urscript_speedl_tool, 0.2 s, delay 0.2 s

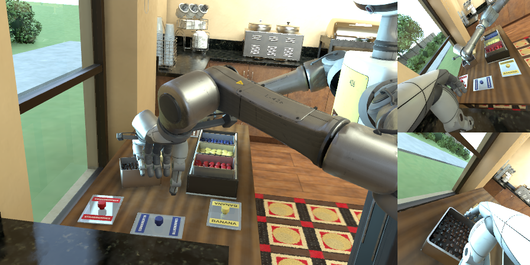R -182 589 1140, -1 100 3, -23 -3 97, 104, tips 8 -18 129, 24 119 132, 6 121 131, -11 121 127. L -38 357 632, 0 100 0, 42 0 -91, 57, tips 13 -14 134, 25 -87 136, 7 -87 135, -11 -88 131. Base. Camera 660, 3 37 93, 100 -7 0

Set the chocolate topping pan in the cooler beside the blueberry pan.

speedl(in_tool([0.000, 0.000, 0.000, 0.00, 0.00, 0.00]), a=5) # right
rq_move(0) # right
set_thumb([0.000, 0.018, 0.010]) # right
set_index([0.003, -0.069, 0.027]) # right
set_middle([0.000, -0.017, 0.013]) # right
set_ring([0.000, -0.018, 0.010]) # right
speedl(in_tool([0.000, 0.000, 0.000, 0.00, 0.00, 0.00]), a=5) # left
rq_move(115) # left
set_thumb([0.000, 0.000, 0.000]) # left
set_index([0.000, 0.000, 0.000]) # left
set_middle([0.000, 0.000, 0.000]) # left
set_ring([0.000, 0.000, 0.000]) # left
set_base([0.000, 0.000, 0.00])
